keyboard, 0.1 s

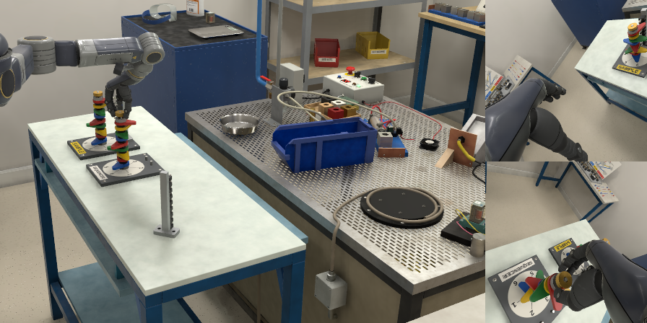R -348 695 1864, 0 100 0, -84 0 54, 27, tips 15 24 125, 24 64 126, 6 67 125, -10 40 66, -21 39 60. L -727 545 1794, 0 100 0, 5 0 -100, 96, tips 15 12 123, 21 -106 124, 4 -106 125, -13 -107 122, -28 -104 102. Base. Camera 886, 1 41 91, 100 -2 0

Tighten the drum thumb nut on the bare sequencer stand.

R> e11 x18 thumb 1 8 -2 index -1 -4 -1 middle 0 -5 -1 ring 0 0 -2 little 0 0 -2
